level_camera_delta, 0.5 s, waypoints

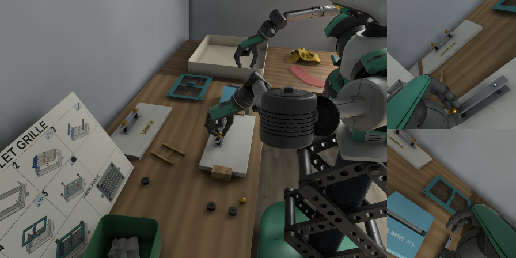R 233 483 1185, 0 100 1, -97 0 25, 34, tips 14 23 124, 24 71 126, 7 72 126, -10 40 66, -21 39 60. L 91 561 782, 0 100 -3, 96 -1 -27, 8, tips 15 -33 124, 23 -54 125, 6 -59 125, -10 -43 56, -22 -42 51. Camera 638, 0 57 82, 100 0 0

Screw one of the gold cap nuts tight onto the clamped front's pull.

R499500500500500500501t500500500i500500500m500500500r500500500l500500500 L502502499499565498492t499483494i499504499m500511495r500501501l501501500
